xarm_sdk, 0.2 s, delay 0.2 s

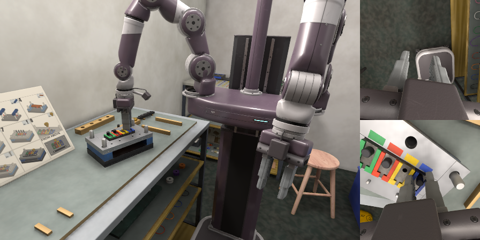R 221 -431 106, 0 1 -100, -90 -44 0, 21. L 424 134 149, 21 -6 -98, -32 -95 -1, 36. Base. Camera 880 113 462, -84 -39 -36, -43 90 3
right.set_servo_cartesian([221.5, -430.6, 106.2, -179.8, 0.3, -63.9])
right.set_gripper_position(187)
left.set_servo_cartesian([423.5, 134.1, 148.7, -179.6, -12.6, -18.5])
left.set_gripper_position(329)
base.move(0.0, 0.0, 0.0)

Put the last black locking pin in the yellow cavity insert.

right.set_servo_cartesian([219.9, -433.6, 127.0, -179.8, 0.4, -64.4])
left.set_servo_cartesian([423.7, 133.8, 148.5, -179.6, -12.7, -18.5])
